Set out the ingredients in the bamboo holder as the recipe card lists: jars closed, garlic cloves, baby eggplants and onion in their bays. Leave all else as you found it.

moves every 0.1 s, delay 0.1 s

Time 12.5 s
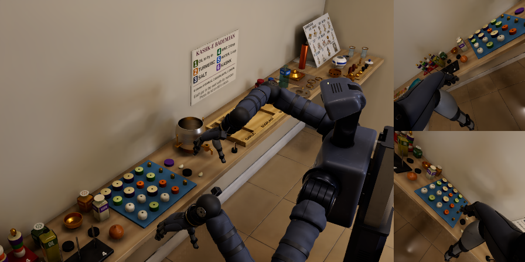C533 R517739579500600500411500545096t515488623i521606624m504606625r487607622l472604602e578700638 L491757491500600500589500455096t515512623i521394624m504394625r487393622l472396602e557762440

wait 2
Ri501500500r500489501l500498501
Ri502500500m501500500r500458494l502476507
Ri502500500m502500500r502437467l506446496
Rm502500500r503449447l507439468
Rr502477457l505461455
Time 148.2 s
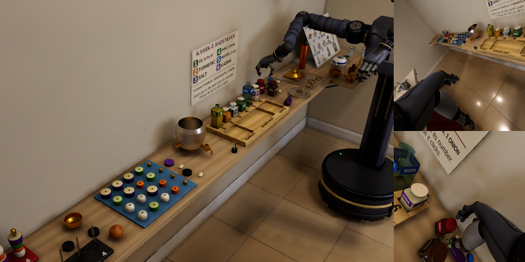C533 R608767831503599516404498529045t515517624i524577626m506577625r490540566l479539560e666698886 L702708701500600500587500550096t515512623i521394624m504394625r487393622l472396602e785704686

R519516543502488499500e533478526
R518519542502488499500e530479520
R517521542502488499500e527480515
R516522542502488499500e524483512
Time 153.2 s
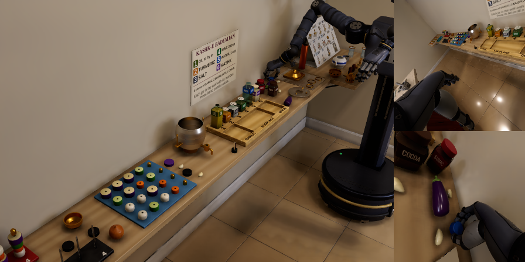C533 R626793876497597524401500488026t515525624i524566625m506567625r490541557l479541551e691687904 L702708701500600500586500550096t515512623i521394624m504394625r487393622l472396602e785704686

R493470478500501500500m500489496r500502499l500501500
R489471468500502500500e493495495
R485474461500502500500
R482477457500502500500
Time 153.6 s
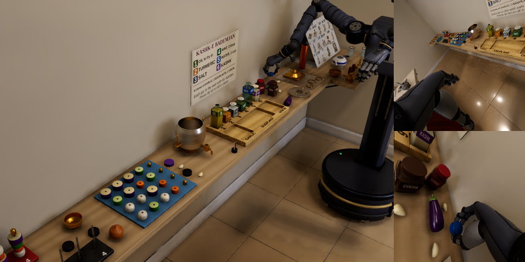C533 R622781865498597524401500490026t515525624i524565625m506567625r490543556l478542551e691682902 L703708701500600500586500550096t515512623i521394624m504394625r487393622l472396602e785704686

R482478457500502500500
R482478457500502500500
R481479458500502500500
R479481457500502500500
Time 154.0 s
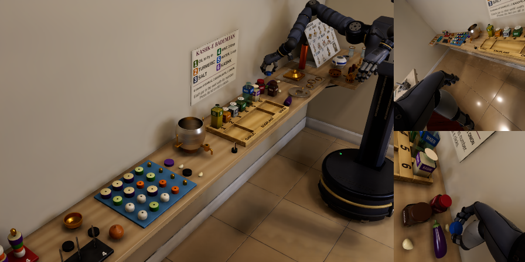C533 R614771846499597525400501493026t515525624i524565625m506567625r490543556l478542551e681686897 L702708701500600500586500550096t515512623i521394624m504394625r487393622l472396602e785704686

R478483456500503500500
R478485456
R478486457500502501500
R477485457500503501500
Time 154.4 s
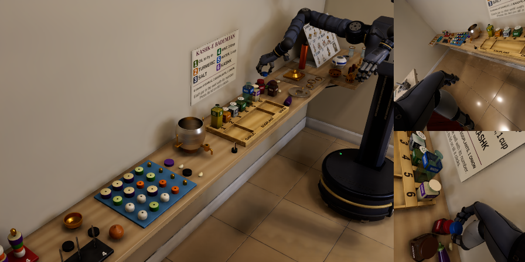C533 R605764827500597525400501496026t515525624i524565625m506567625r490543556l478542551e668696887 L702708701500600500586500550096t515512623i521394624m504394625r487393622l472396602e785704686

R476485457500503500500
R475486457500502500500e474519459
R475486458500502501500
R474485458500502501500
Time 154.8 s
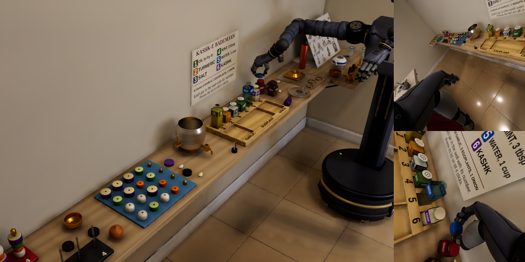C533 R594757807501597525400501500026t515525624i524565625m506567625r490543556l478542551e656706871 L702708701500600500586500550096t515512623i521394624m504394625r487393622l472396602e785704686

R475487459500502500500
R476492463500502501500
R479498469500502501500
R486501479
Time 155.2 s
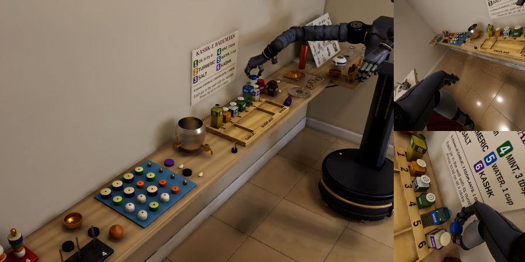C533 R583753790502597525400501504026t515525624i524565625m506567625r490543556l478542551e649711849 L702708701500600500586500550096t515512623i521394624m504394625r487393622l472396602e785704686

R492502489
R496502495
R498502497
R498501498
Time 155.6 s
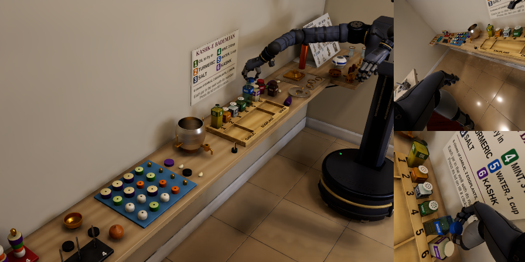C533 R580754785502597525400501504026t515525624i524565625m506567625r490543556l478542551e647712841 L702708701500600500586500550096t515512623i521394624m504394625r487393622l472396602e785704686

hold
hold
R500500500
R500500500500501500500
hold
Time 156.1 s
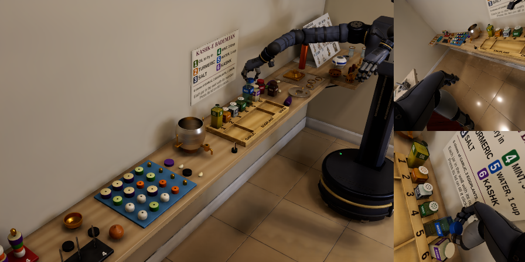C533 R579754784501597525400500504026t515525624i524565625m506567625r490543556l478542551e647712840 L702708701500600500586500550096t515512623i521394624m504394625r487393622l472396602e785704686

hold
R497500499498500500500
R494501499497500500500
R494501499497500500500
